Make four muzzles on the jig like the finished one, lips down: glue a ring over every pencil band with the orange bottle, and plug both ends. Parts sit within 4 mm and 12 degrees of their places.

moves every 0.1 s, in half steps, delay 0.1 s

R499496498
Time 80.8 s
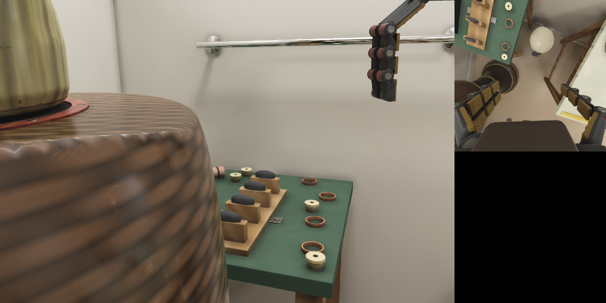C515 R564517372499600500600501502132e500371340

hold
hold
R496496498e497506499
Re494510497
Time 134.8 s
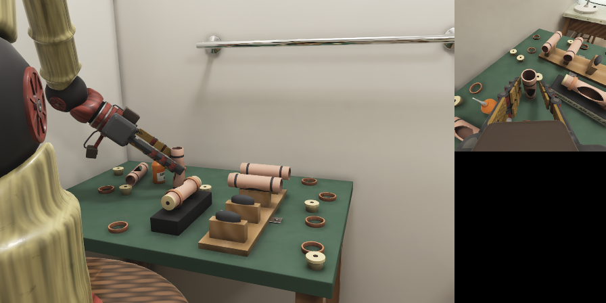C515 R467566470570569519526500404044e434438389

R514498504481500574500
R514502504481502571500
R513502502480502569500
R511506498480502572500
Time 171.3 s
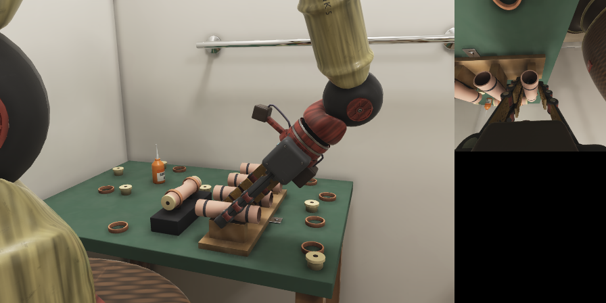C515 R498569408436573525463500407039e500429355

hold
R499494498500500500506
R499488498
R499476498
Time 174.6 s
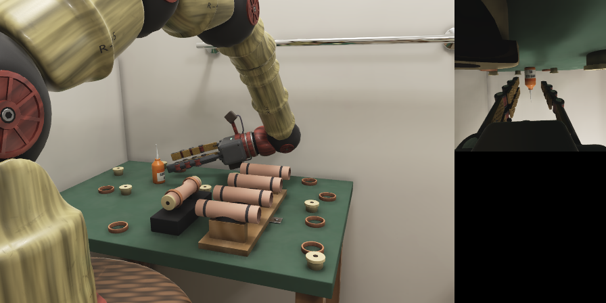C515 R467571491404526511488500401051e497485411

R463508503
R462508502
R466508501
R472506500
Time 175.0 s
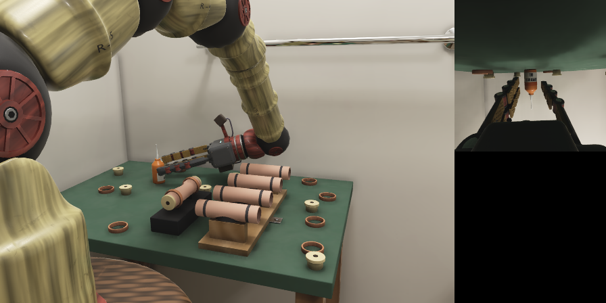C515 R459573492404526511488500401051e494486412

R478504499500500500476
R487500498
hold
hold
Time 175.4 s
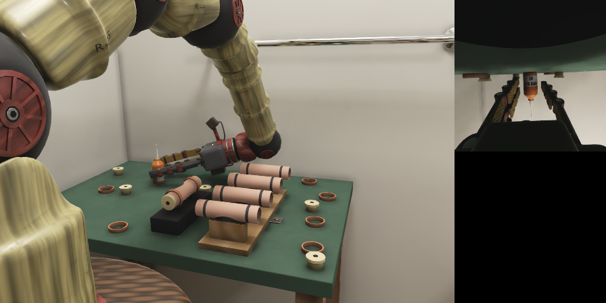C515 R455575493404526511488500401051e492486413

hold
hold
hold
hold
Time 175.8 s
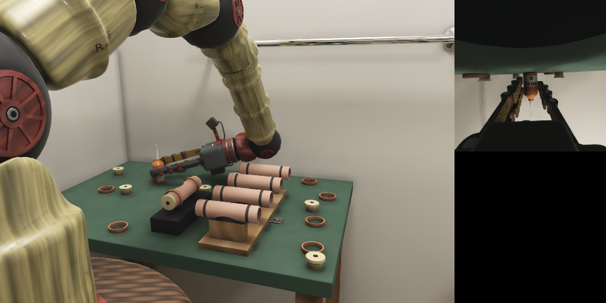C515 R455575493404526511488500401031e492486413

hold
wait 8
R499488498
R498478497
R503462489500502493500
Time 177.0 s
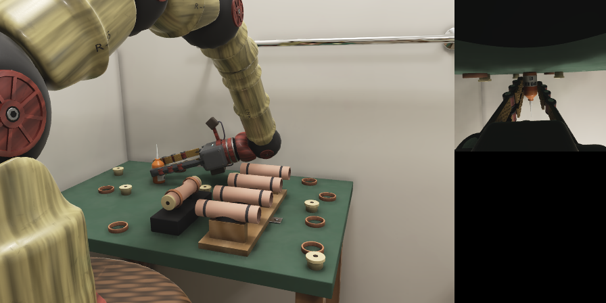C515 R455575493404526511488500401030e492485413

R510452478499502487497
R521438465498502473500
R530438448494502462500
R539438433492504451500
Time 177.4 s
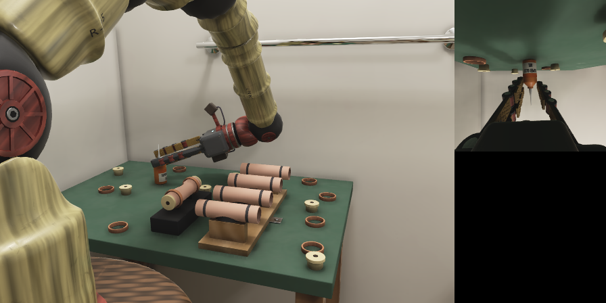C515 R457566489407534513486500401031e491471408

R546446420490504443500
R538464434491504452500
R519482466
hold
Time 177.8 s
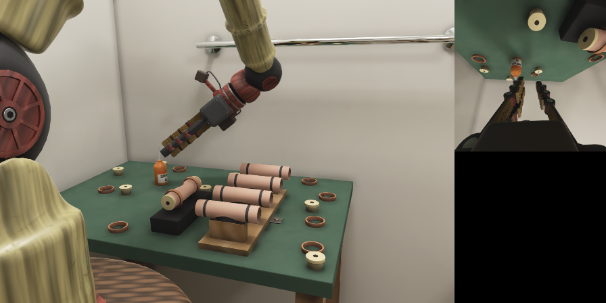C515 R466556475425564514482501402027e485443392

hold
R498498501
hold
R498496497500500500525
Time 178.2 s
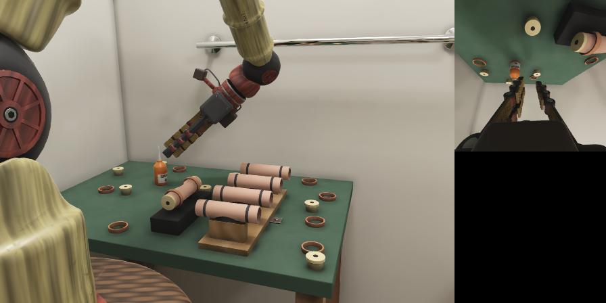C515 R467556474426566513483500402027e485442392

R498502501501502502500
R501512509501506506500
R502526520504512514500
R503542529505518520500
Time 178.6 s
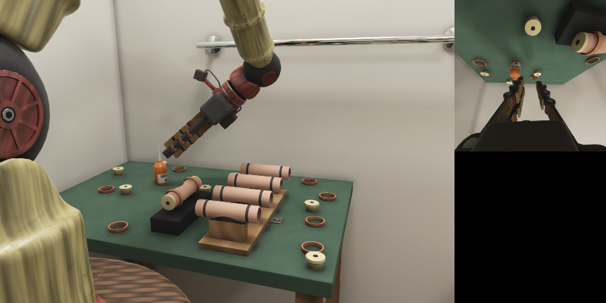C515 R467557475425565514481500402030e485444392

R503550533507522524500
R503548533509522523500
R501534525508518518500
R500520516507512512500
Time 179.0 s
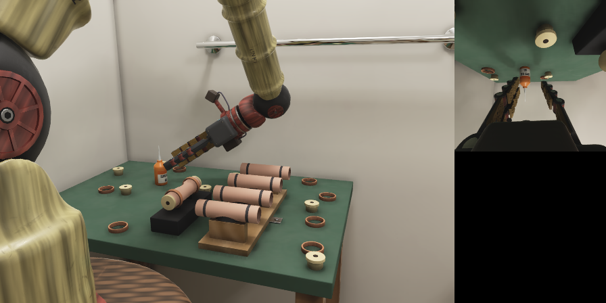C515 R468567482419552527468499405052e491455397

R500508507
hold
R499496498500502500500
hold
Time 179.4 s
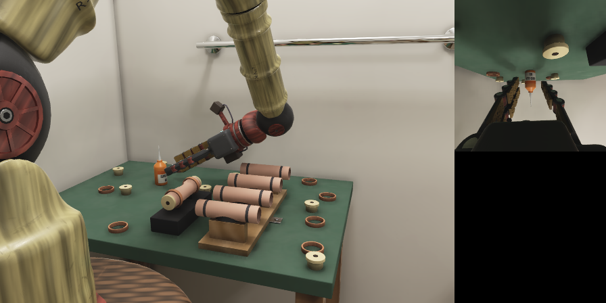C515 R468570484418547532463500407052e493460399

R499496498
hold
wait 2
R488498500
R477502504
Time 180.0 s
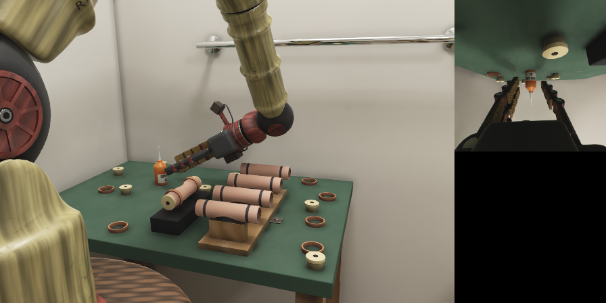C515 R468570484418547533463500407052e493459399

R467506508
R466508509
R465508511
R467508510
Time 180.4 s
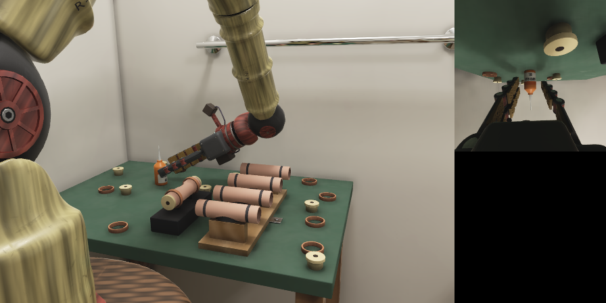C515 R463572486418547533463500407052e490460400

R475506508
R481502504500500500476
R489498502
hold
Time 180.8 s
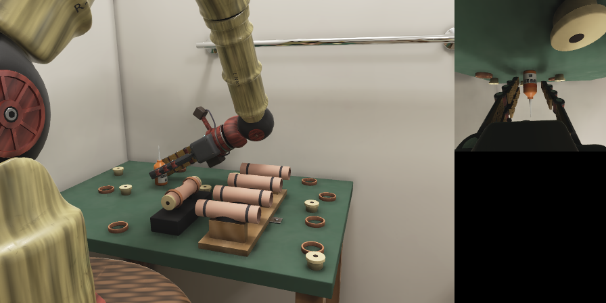C515 R457574488418547533463500407052e488461402

hold
hold
hold
hold
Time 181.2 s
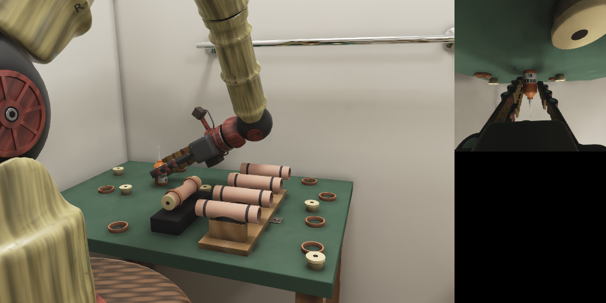C515 R457574488418547533463500407031e487461402

hold
R499498498502500499497
hold
R498498497500500500500
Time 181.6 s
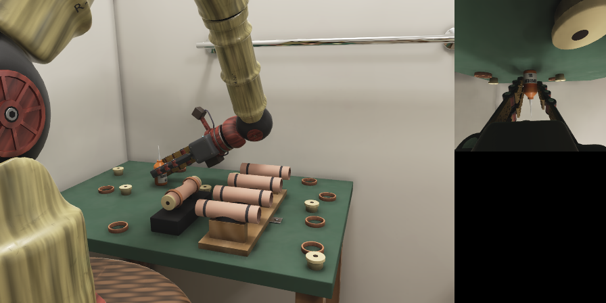C515 R457574488418547533463500407030e487461402

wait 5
R497496499
R497488499
R498478497499500498500
R506458487498500492500
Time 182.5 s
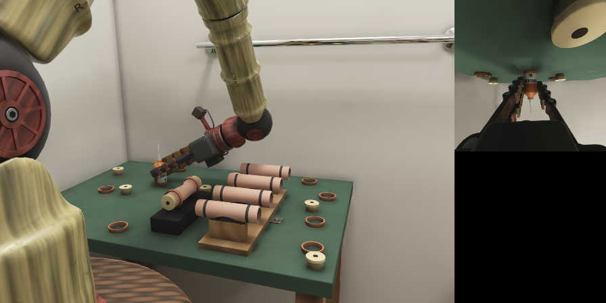C515 R457573488418547533463500407030e487461402

R513444474494500482500
R526432457488500468500
R534430439481500456500
R546434420477500444500
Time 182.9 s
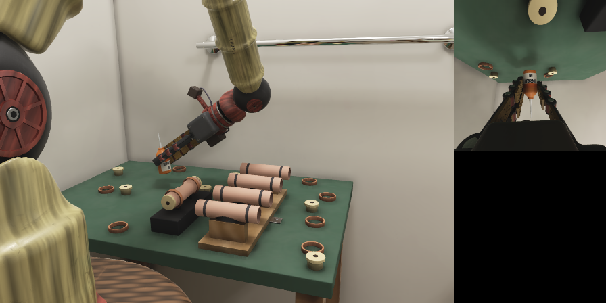C515 R461563482427561530462500407030e484448395

R554444406473498435500
R559458396469498428500
R564466391469498423500
R565472385468498421500
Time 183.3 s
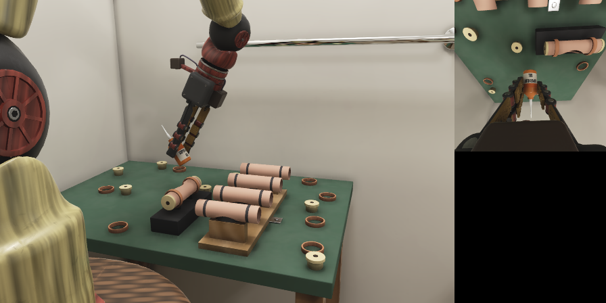C515 R470553465456588518462500407030e473425377

R568474386468498421500
R568478386467500420500
R568480383467500420500
R568484383467500420500
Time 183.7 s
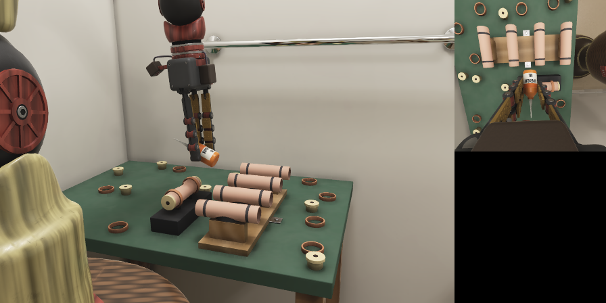C515 R486549439515599494463500407030e461414365

R571484384467500420500
R571488384467500420500
R571490384467500420500
R569496388469500423500
